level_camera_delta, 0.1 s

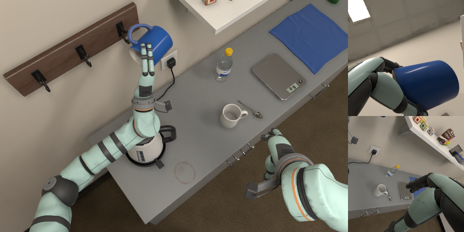R 205 601 155, 0 100 0, 13 0 99, 81, tips 13 -10 103, 18 89 104, 3 90 105. L -75 623 446, -11 -21 97, -17 97 19, 74, tips 12 3 105, 19 -85 106, 3 -81 106. Camera 1177, 0 92 39, 100 0 0

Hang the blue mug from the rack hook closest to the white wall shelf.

R500500499500500500500 L490498513500499499485t501468500i498522503m501511499
